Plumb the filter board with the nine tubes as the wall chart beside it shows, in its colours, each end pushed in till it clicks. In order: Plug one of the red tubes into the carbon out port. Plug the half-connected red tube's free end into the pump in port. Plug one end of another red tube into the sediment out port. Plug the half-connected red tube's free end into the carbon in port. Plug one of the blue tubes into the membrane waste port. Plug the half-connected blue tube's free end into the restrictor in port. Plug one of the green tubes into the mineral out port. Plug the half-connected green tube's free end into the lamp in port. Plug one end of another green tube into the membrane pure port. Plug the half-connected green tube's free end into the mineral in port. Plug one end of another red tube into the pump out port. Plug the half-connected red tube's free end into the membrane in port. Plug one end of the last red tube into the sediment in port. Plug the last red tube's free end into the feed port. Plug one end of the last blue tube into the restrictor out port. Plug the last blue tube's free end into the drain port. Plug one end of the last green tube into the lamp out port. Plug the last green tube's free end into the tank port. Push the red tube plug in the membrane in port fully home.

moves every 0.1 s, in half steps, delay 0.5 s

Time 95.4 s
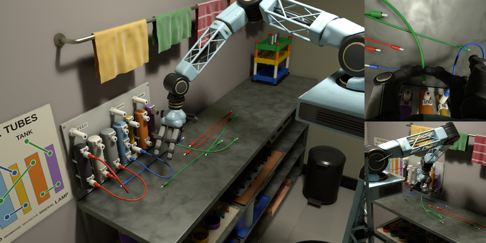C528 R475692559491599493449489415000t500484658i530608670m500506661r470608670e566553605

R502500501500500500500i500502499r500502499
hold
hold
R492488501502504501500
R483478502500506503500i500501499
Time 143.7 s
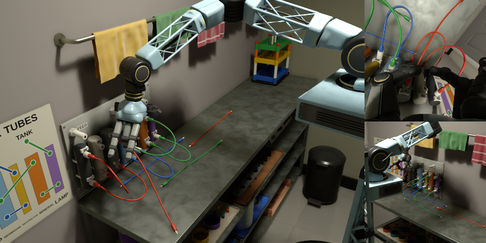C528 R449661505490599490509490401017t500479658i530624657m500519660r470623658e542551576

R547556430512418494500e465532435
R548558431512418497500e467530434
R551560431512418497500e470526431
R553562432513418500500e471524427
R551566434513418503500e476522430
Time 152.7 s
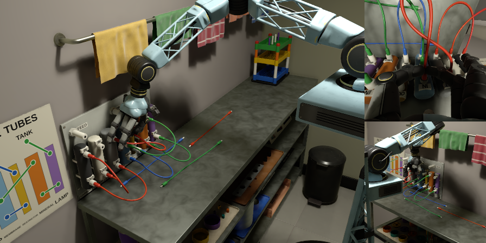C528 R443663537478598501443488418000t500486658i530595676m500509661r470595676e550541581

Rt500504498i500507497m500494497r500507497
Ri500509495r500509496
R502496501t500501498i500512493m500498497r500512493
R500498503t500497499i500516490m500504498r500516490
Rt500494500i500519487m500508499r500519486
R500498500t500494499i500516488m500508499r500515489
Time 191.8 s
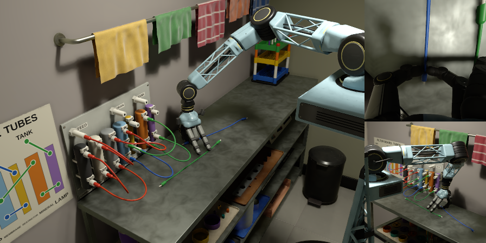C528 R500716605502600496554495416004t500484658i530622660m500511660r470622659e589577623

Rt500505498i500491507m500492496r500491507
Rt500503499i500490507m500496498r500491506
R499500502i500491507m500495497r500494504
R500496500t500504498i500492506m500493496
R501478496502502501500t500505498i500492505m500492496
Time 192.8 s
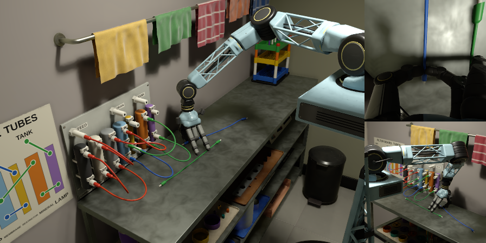C528 R500713604503600495553494415000t500485657i530609670m500509660r470605672e589576623

R509412423497522500500t500505497i500496502m500491495e505428486
R503416421496526499500t500506497i500497502m500490494e499432482
R490418421496532499500t500507496i500497501m500489493e488438476
R478422420496538499500i500498501m500488493e481444472
R464424419494542501500t500507496e473448466
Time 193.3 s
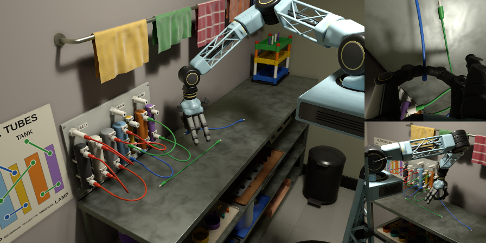C528 R503691592501600495543495410000t500486658i530604673m500509660r470604673e593556622

R456430420494544501500i500497501e467452461
R446434423496546502500i500498501e460454457
R440440423496546502500i500498501e453460453
R432448425496546502500i500498501e448468450
R421458429496546502500e440480446
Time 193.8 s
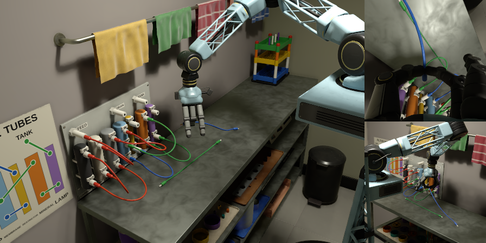C528 R498667568498600492508493401000t500486658i530599675m500509660r470604673e590538615

R412478437498542503500e433496446
R406498448498538503500i500499500e429512448
R414528477498532503500i500499500e437532461
R429550503499524504500i500499500e448546475
R454552517500514503500
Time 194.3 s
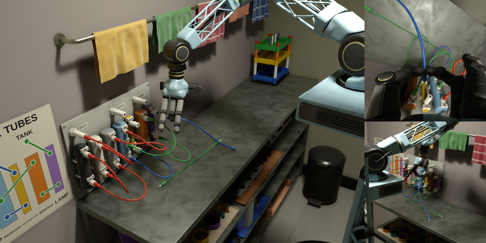C528 R481654550493599492469490406000t500486658i530596676m500509660r470604673e576528601

R475540519500508503500
R490522513
hold
Rt500505497m500491495
Rt500503498m500494497
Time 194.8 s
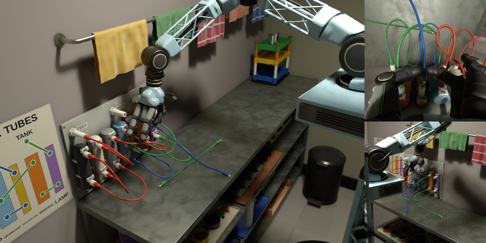C528 R460662545489599493444488418000t500486658i530594676m500509660r470604673e560537592

R499500502i500501499r500505497
R492494507502504501500i500502499
R484488511500508503500
R484492511500506503500i500502499r500503498
R488502509
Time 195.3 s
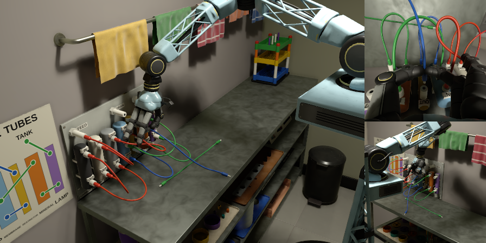C528 R459664546488599493444488418000t500486658i530594676m500509660r470604673e559538592

R492506507502500501500
R494506505503500502500i500501500
R494502505510500510500
R491498505517498518500
R489494507521498522500t500504498e497452468
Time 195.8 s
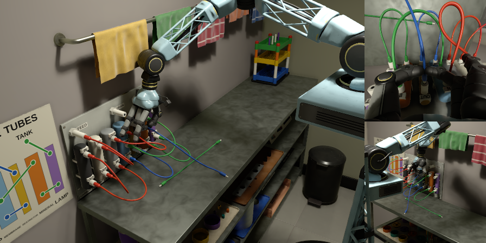C528 R456663548486599494441487420000t500486658i530597675m500509660r470609670e558538591

R490494510520498523500t500505498i500498501m500492496r500499500e495452464
R487496510514498518500t500506497m500491495e496466472
R485494516510498510500t500507497i500498501m500490494
Rt500508496m500488493r500503498
R491496511i500498500m500487492
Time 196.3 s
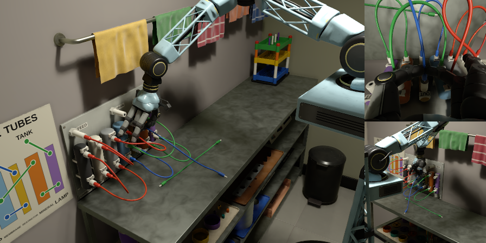C528 R454663550474596507443490418001t500485658i530598675m500509661r470609669e558532586

Rt500508495r500505497
hold
R493496509
R498496503
R505496496
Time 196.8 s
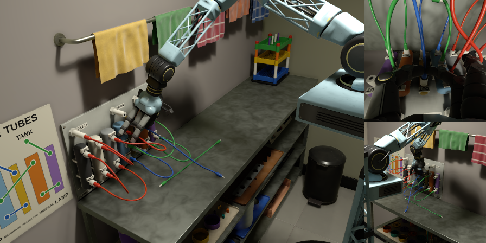C528 R452663551468594512445491417001t500485658i530595676m500510661r470604673e557527581

R505496496
hold
hold
R502496501t500507496i500503499m500489493r500502499
R500496500t500502498i500515493m500497496r500505496
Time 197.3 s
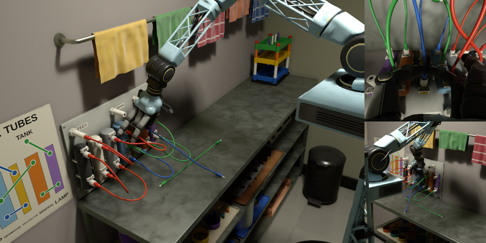C528 R453663551467594512445492417001t500486658i530594676m500510661r470608670e557526581

R500496503t500496499i500524486m500506498r500513490
Rt500493500i500520487m500509499r500513490
Rt500493500i500516489m500508500r500512490
R504496498500498500500t500496500i500513490r500506495
R520480488498484499500i500512490m500502500r500505496
R540464475496468495500i500510491
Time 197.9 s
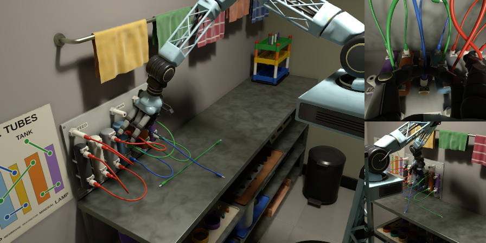C528 R453663551468594512445492417004t500485658i530608670m500511660r470610669e557526581

R559468470495454491500i500509491r500505496e548492550
R566482473494442488500i500509491r500504496e551512565
R570496475494436485500i500509491e549528568
R575506475495430484500i500512488r500503497e541542567
R582516472496424482500i500517484r500504496e535552565
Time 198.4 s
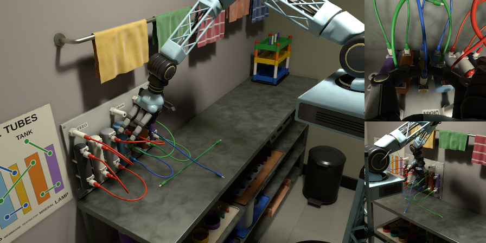C528 R456659549468594509453492412017t500479658i530622660m500519660r470621660e561523583

R574524486499424484500i500505495m500499500e527556556
R568534487502422481500i500499501r500505496e512554540
R571534484506420482500i500495505e500546523
R575534482509418482500r500503497e488536509
R571536484513418483500e480528497
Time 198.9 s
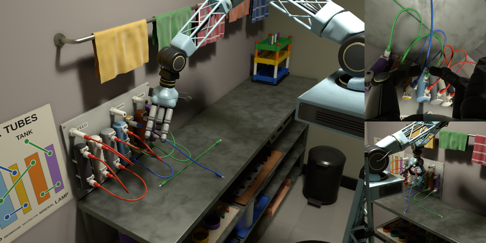C528 R475659542481598493505494400017t500479658i530628654m500519660r470621660e571528597

R565538485517416485500
R566540483520416488500
R565540485520418490500e466502471
R564542486521418493500e466502469
R564546486521418496500e466496466
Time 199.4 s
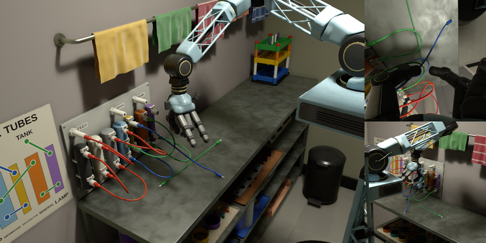C528 R496669538505600496576494435016t500479658i530625656m500518660r470625656e570539602

R565546485522418502500e467494464
R567550486522418504500e465498463
R564552489519422508500
R560552491515428509500
R557550491513432510500
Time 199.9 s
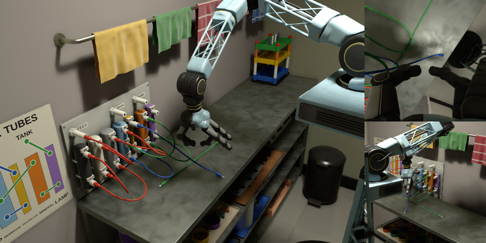C528 R513681534504598520600494508016t500479658i530625657m500518660r470625656e562539595

R552548492511436511500
R546546496511440511500e480548497
R536536495507450511500e491546508
R525526497504464508500e497536510
R516514499502480504500
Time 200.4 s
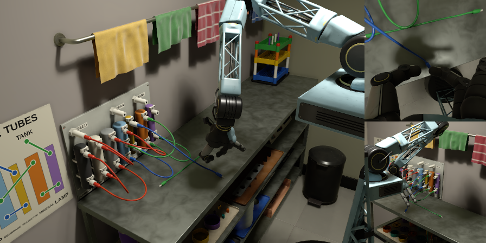C528 R528693532481594529575495566016t500479658i530625657m500518660r470625656e554541587

hold
hold
R475516509498498499500
R452532519500492497500
R451536520498490496500e500506503
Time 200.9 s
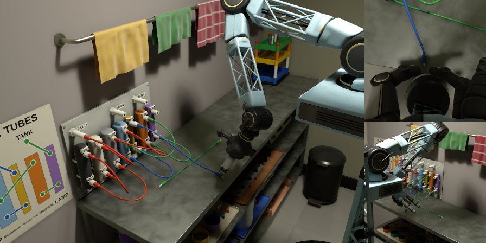C528 R536702531462590523543495590016t500479658i530625657m500518660r470625656e551551588

R465532516498490496500e502508507
R479528511498492496500e501510506
R488524506t500502500m500498500
R496512502500498500500t500505500m500495500
R499502502500498500500
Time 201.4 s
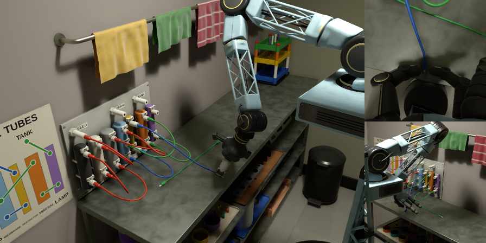C528 R528708534463591520537495593016t500479658i530625657m500518660r470625656e551551588

Rt500504500m500495500
Rt500504500m500495500
Rm500495500
Rt500499500m500495500
Rt500502499i500499501m500496498r500498502
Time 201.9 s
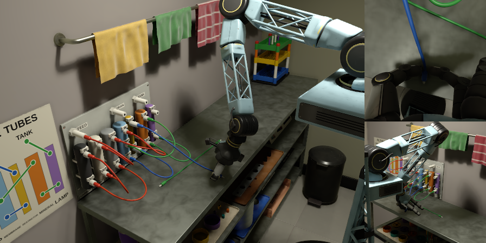C528 R525712536464591518534495594008t500483658i530625657m500514660r470625656e550554588

Rt500504498i500495504m500494496r500493506
Ri500492507m500494496r500493506
Ri500493506r500492506
Rt500504498i500492506r500492506
Ri500492506m500493496r500492506
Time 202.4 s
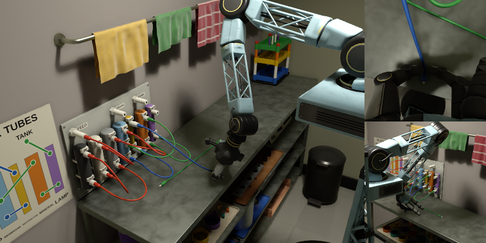C528 R525712536464591518534495594004t500483658i530625657m500511661r470625657e550554588

Ri500492506r500492505
R498494499500502500500i500492505r500492505
R492476497498512499500t500505498r500492505
R483456492498526496500i500497502m500492496r500492505
R470438487499540494500i500495503m500492495r500492505e493440464
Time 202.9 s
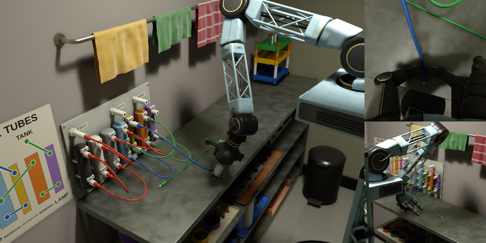C528 R525712536464591518534495594003t500485658i530614666m500510660r470613666e550554588

R459428484498552493500t500506497m500490494r500493503e495432461
R454428484496560492500t500507496i500498501m500489493e498440463
R448432485493562492500i500499501m500488493r500497501e505464484
R445436483493566492500i500499500r500498501e503478492
R443438486493570492500i500499500e502482491
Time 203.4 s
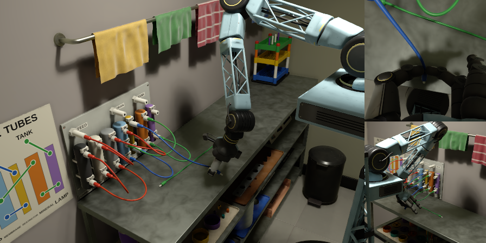C528 R522704534469592523550495586002t500485658i530606672m500510660r470601674e550545584

R443438486491572493500i500501499e504486495
R443438489488572496500i500498501e506490499
R445440493490572497500i500496502e505494504
R446442494488574499500i500496502e505498506
R445442496490574500500e508496509
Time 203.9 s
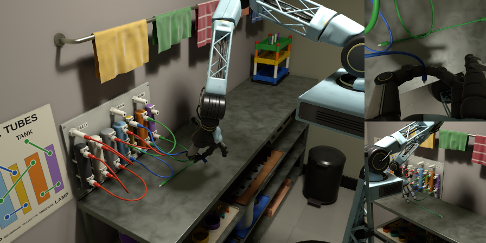C528 R507684530495595529593493536001t500486658i530601674m500510660r470595676e550535579

R447442497489572501500i500498501
R448444498489572504500
R449446501489572504500
R447446500491572505500e512488507
R445448503491572505500i500499500e512488507
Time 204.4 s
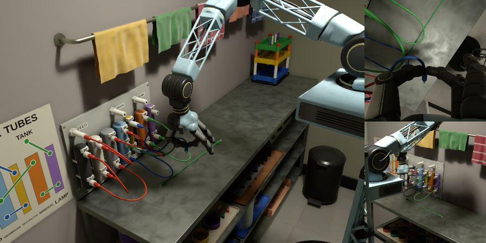C528 R494669527512598518597492475001t500486657i530599675m500510660r470595676e552533580

R445448506492572507500e513482503
R442450506493572509500i500499500
R439452506494572511500i500498500
R439454511495572509500
R437462512497572510500
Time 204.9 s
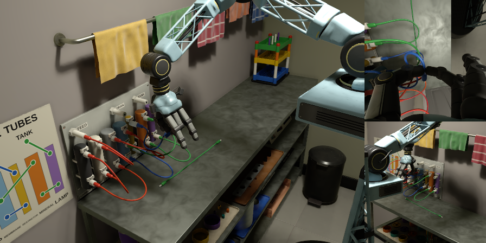C528 R478653527513599497553490416000t500486657i530596676m500509660r470595676e555529581

R439476513499572512500e500474477
R445490516501568511500e494480475
R453508514501562511500
R465516513501550508500
R475518509501534506500
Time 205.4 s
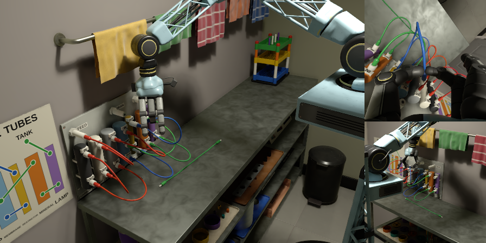C528 R461641529499599489488489401000t500486657i530594676m500509660r470595676e557521577

R487514507502520504500
R495508504
hold
Rt500506497m500490495r500499500
Rt500504499i500500501m500494497
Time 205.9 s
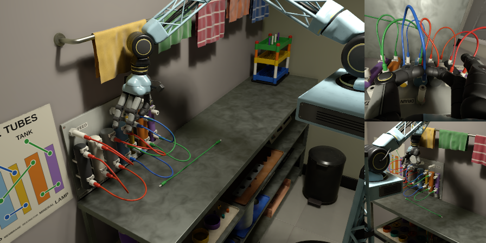C528 R451643532488599493446487417000t500486657i530594676m500509660r470595676e554518571

R499500502502502501500t500503499i500501500r500501500
R496498502504504505500i500502500r500502499
R492496501505504506500i500502499r500502499
R492494501507504508500t500504498
R492494501507506508500t500505498m500492496
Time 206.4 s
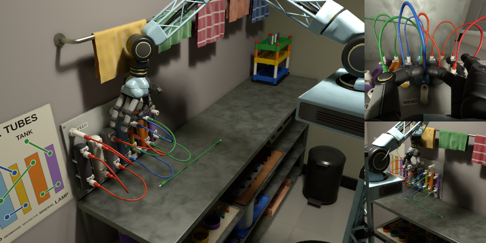C528 R450644533487599494443487419000t500486658i530594676m500509660r470594676e554518570

R492496501505504506500t500506497i500499500m500491495r500499500
R492500504502502504500m500489494
R492504507t500505497i500498501m500491495r500499501
R492506507t500503498i500499500m500494497
R494504505i500501500r500501500
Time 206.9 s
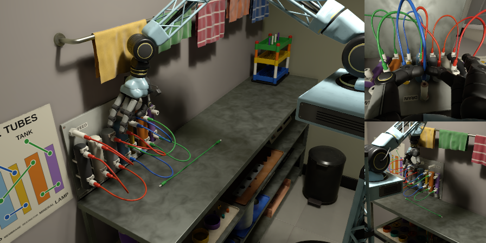C528 R448643533481598499440488421001t500486658i530597675m500510661r470596675e554514565

R495502504502500501500i500502499r500501499
Rt500504498r500502499
R498500503m500493496r500501500
Rt500505497i500499500m500491495r500499500
R500500500t500506497i500499501m500490494r500498501
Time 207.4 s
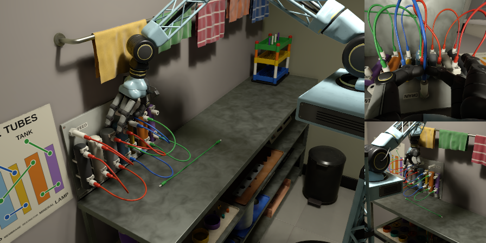C528 R445644535479598500440488421001t500486658i530596676m500510661r470596676e553515565

R502500501i500499501m500489494
Rt500507497i500499501
hold
Rr500499500
hold
Rt500507496
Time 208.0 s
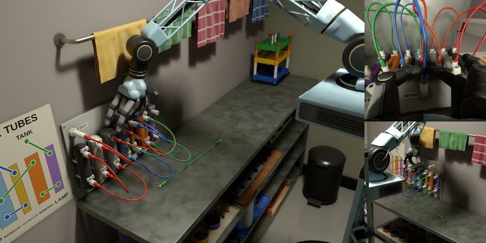C528 R445644535479598501440488421000t500486658i530596676m500509660r470595676e553515564

R498500503m500487493
R494500505
R489500507
R486498512500500503500
R486498515
R485498519
R484500518502500501500
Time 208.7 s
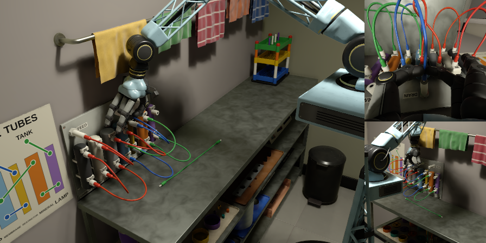C528 R445644535479598501440488421000t500486658i530595676m500509660r470594676e553515564

hold
hold
R496500502
R502500497
R502500497
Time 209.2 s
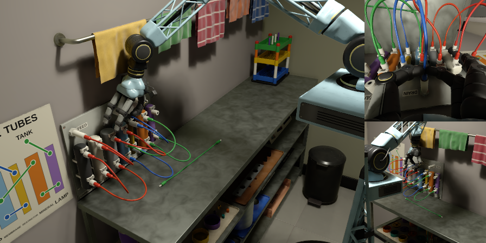C528 R443644537478598501440487421000t500486658i530595676m500509660r470594676e552516565

hold
hold
R501500498
R502500497
hold
